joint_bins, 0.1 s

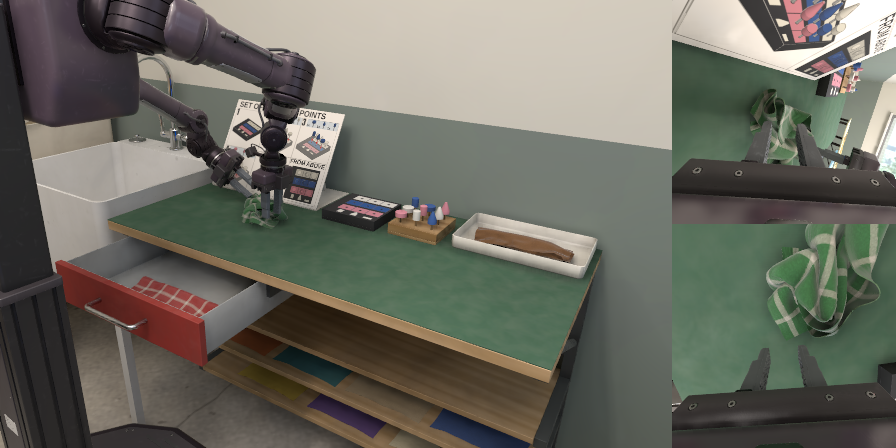R joints 66 16 -94 62 -67 -13 43, 523 -68 875, 0 7 -100, 100 0 0, 35. L joints 57 14 -84 16 -44 49 107, 622 111 872, 18 -81 -56, 12 -55 83, 30. Torso joints 875. Base. Camera -479 -1009 1404, 75 54 -38, 59 -80 2

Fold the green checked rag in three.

128 128 128 128 128 128 128 80 128 128 127 130 130 128 131 69 128 128 128 128
